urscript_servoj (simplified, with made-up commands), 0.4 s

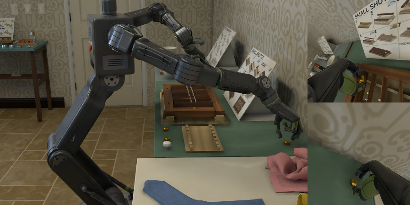R joints 64 54 -76 58 -130 48 -126, 609 -515 23, 2 -1 -100, 82 -57 2, 32, tips 15 24 124, 24 70 125, 6 70 125, -10 40 67, -21 39 59. L joints 103 26 -111 112 62 -89 120, 478 101 152, -1 0 -100, -87 -50 1, 16, tips 15 -30 125, 24 -63 125, 6 -58 125, -10 -43 56, -22 -42 51. Torso joints 434. Base. Camera -208 -1700 588, 23 93 -30, 97 -25 -2
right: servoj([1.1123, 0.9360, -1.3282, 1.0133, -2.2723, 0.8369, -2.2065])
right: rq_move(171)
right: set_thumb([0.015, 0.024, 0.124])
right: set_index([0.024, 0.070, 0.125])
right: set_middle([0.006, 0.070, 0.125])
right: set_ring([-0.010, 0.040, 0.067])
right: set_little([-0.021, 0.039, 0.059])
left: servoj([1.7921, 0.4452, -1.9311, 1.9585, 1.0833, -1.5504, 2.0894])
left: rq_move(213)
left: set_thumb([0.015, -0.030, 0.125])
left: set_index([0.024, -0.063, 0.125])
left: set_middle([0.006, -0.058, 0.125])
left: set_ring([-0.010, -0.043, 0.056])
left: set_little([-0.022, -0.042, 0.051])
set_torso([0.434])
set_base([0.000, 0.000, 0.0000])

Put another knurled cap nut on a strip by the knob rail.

right: servoj([1.0869, 0.9097, -1.3337, 0.9676, -2.2797, 0.7960, -2.2010])
right: rq_move(170)
left: rq_move(252)
left: set_thumb([0.017, -0.049, 0.119])
left: set_index([0.022, -0.052, 0.122])
left: set_middle([0.005, -0.049, 0.121])
left: set_little([-0.021, -0.041, 0.051])
set_base([0.000, 0.000, 0.0003])
